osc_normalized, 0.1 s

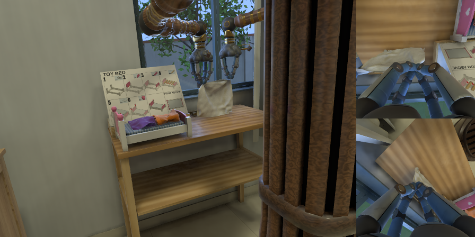R 779 -302 992, 0 0 -100, -11 99 0, 1, tips 0 -7 180, 9 1 183, 0 13 182, -12 -1 179. L 783 -115 979, 0 0 -100, -64 77 0, 4, tips 0 10 179, 10 2 178, 0 -13 179, -13 -2 180. Base. Camera -446 514 1144, 90 -34 -26, -37 -92 -8

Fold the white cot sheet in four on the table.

[-0.051, 0.002, -0.041, 0.000, 0.000, 0.000, 1.00, 0.000, 0.000, 0.000, 0.000, 0.000, 0.000, 0.000, 0.000, 0.000, 0.000, 0.000, 0.000, -0.052, 0.002, -0.040, 0.000, 0.000, 0.000, 1.00, 0.000, 0.000, 0.000, 0.000, 0.000, 0.000, 0.000, 0.000, 0.000, 0.000, 0.000, 0.000, 0.000, 0.000, 0.000]
